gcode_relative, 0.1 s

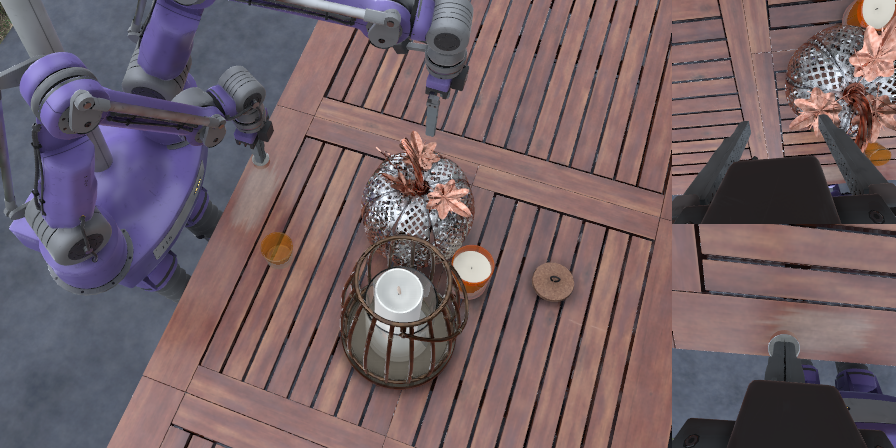R 154 163 80, 0 0 -100, 0 -100 0, 0. L 508 265 277, 0 0 -100, 0 -100 0, 80. Camera 659 -505 1410, -20 39 -90, 93 36 -5

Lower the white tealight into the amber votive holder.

T1 G91 G1 X11.1 Y-18.0 Z4.1 A0.0 B0.0 C0.0 S0.0
